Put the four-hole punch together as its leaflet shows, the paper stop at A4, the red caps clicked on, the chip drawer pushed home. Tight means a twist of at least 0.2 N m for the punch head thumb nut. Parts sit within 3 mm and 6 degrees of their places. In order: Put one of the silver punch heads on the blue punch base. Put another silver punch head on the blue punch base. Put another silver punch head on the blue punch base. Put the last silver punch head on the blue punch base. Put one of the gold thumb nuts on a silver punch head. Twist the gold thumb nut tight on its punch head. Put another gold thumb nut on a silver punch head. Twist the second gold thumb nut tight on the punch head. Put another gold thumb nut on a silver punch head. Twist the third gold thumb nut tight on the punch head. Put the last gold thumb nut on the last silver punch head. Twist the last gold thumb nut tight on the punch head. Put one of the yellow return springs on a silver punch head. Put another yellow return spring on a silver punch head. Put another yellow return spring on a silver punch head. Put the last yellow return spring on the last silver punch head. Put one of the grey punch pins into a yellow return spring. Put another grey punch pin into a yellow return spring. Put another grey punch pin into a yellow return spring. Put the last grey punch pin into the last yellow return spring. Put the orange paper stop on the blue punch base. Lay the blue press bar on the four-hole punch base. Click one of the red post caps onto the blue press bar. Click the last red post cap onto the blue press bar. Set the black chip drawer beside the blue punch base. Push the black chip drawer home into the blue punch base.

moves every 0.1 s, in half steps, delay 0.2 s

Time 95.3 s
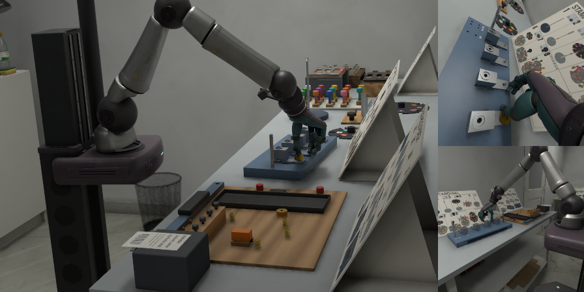C514 R556626713497600498575504566032t520524624i524571625m507572625r490540566l478539560e468520700

R453500470t495494501e473486494
R446500495t498492501
R456500524t501494501
R473498543
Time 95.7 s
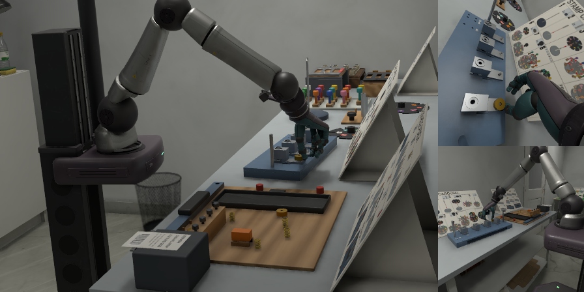C514 R554626705497600498575504566030t512526624i524571625m507572625r490540566l478539560e467521697

R500498549t503499501
R524498544t503501500
R542500525t504504499
R551500502t502507499
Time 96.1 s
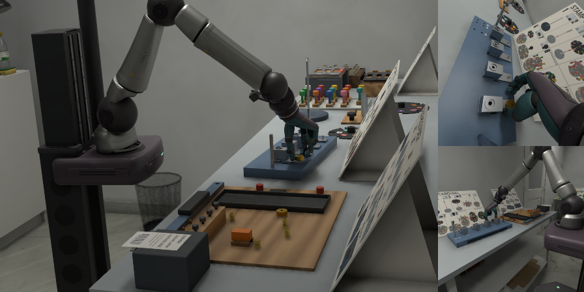C514 R549626710497600498575503566039t512517625i524571625m507572625r490540566l478539560e464518699

R544498474t499508499
R529498451t495507499
R500498443t493503499i500501500
R474500448t493499500
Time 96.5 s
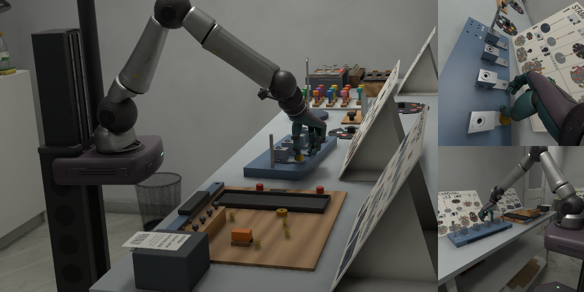C514 R556626713497600498575504566034t521523624i524571625m507572625r490540566l478539560e469521700

R454500468t495494501
R444500493t498492502
R452500523t501491502
R469500543t503494501
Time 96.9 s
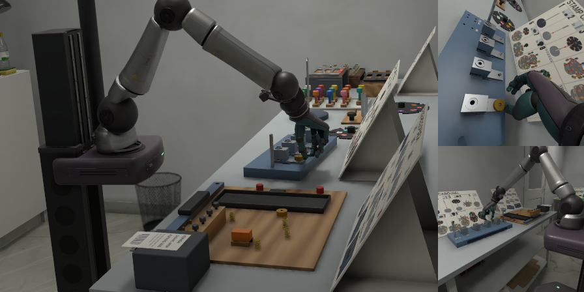C514 R555626705497600498575503566027t512529623i524571625m507572625r490540566l478539560e467521697

R500500551t504497500
R525500546
R544500523t502502500
R551498500t500505500
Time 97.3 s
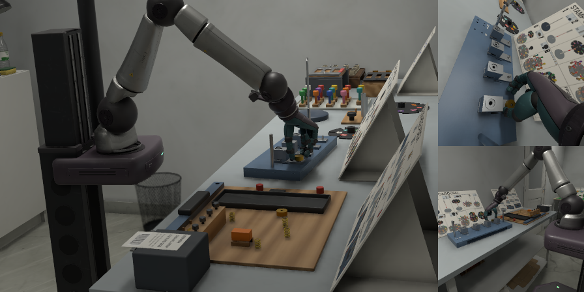C514 R549626710497600498575503566038t513519625i524571625m507572625r490540566l478539560e463518699

R543498470t499505500
R529498451t494505499
R500498441t492502499
R470500447t493499500
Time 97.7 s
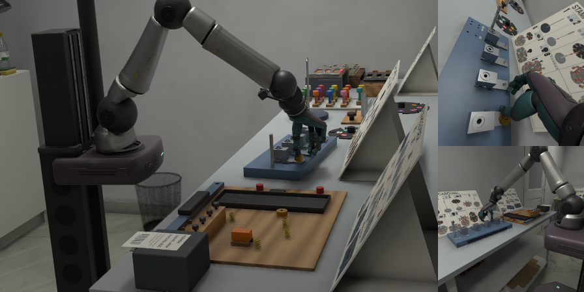C514 R556626713497600498575504566035t521522625i524571625m507572625r490540566l478539560e469521700

R449500469t496496501
R444498493t499496501
R456498503500500498500t502498500
R473498501501500496500
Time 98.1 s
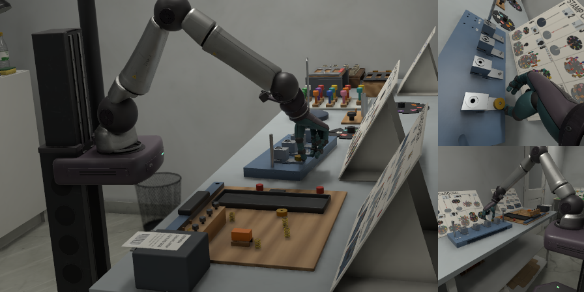C514 R554626705497600498575504566032t512525624i524571625m507572625r490540566l478539560e467521696

R486498497t503499500
hold
Rt501500500
hold
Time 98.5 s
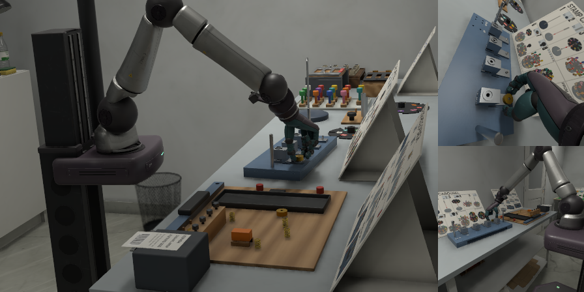C514 R549626705499600498575502566034t514522624i524571625m507572625r490540566l478539560e463518696

hold
R498498500502466500500t500502500i500499500m500498500e519514488
R498498500502432500500t500507499i500497500m500496499r500500499l501500498
R498498500500404500500t500502500i500499500m500498500r500500501l501500500
R498500500500396500500t500507499i500496500m500496499r500500499l500500499
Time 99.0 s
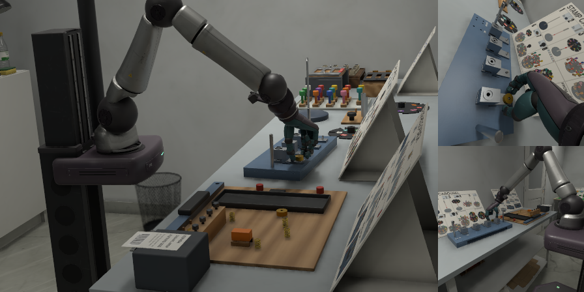C514 R548625705499600498573502568034t515523624i524571625m507571625r490540566l478539560e463519695

R498498500500396500500t500498500i500499500m500501500r500500501l500500501
R498498500500402500500i500501500
R498498500500430500500t500496501i500502500
Ri500501500
